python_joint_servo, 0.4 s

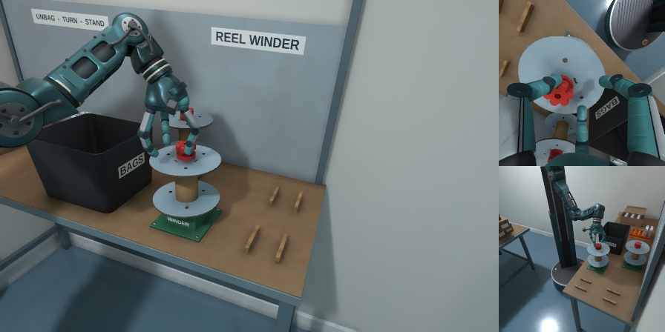R joints -30 29 93 -37 -100 -128, 516 179 225, 1 0 -100, -82 58 0, 66, tips 0 -44 153, 34 20 152, -34 20 152. Torso joints 797. Base. Camera 390 -454 514, 42 78 -46, 89 -44 8
arm.servo_j([-0.530, 0.500, 1.621, -0.639, -1.741, -2.233])
arm.gripper.move(0.066)
arm.move_thumb(0.000, -0.044, 0.153)
arm.move_index(0.034, 0.020, 0.152)
arm.move_middle(-0.034, 0.020, 0.152)
torso.move(0.797)
base.move(0.000, 0.000, 0.000)

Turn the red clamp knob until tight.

arm.servo_j([-0.595, 0.519, 1.579, -0.658, -1.759, -2.177])
arm.gripper.move(0.060)
arm.move_thumb(0.000, -0.036, 0.152)
base.move(0.000, 0.000, 0.001)
